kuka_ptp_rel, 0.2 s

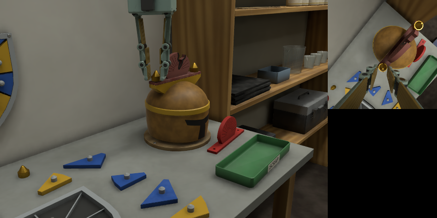R joints -43 51 80 0 49 -79, 698 632 239, 0 0 -100, -84 -54 0, 33. Torso joints 212. Camera 49 1241 420, 68 -67 -32, -71 -71 -3

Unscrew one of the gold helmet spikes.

PTP_REL {A1 0.03, A2 0.34, A3 -0.68, A4 0.01, A5 0.39, A6 17.40}
